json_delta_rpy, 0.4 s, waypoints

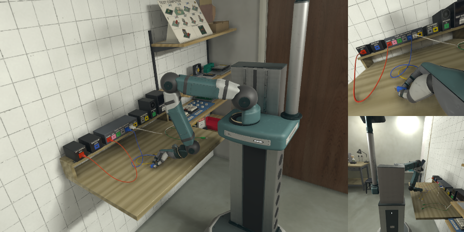R 283 -411 815, 77 -35 -53, -41 -91 0, 0, tips 15 38 124, 16 56 126, 6 45 63. Base. Camera 1056 431 1589, -70 -60 -40, -61 78 -11

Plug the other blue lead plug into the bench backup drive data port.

{"arm": {"position": {"x": -0.9, "y": -1.3, "z": -4.3}, "rotation": {"roll": -1.5, "pitch": -2.8, "yaw": -1.0}, "thumb": {"thumb_x": 1.5, "thumb_y": 7.3, "thumb_z": -2.2}, "index": {"index_x": 1.2, "index_y": -7.7, "index_z": -2.5}, "middle": {"middle_x": 0.0, "middle_y": 0.0, "middle_z": -0.2}}, "base": {"forward": -0.1, "left": 0.0, "turn_left": 0.0}}
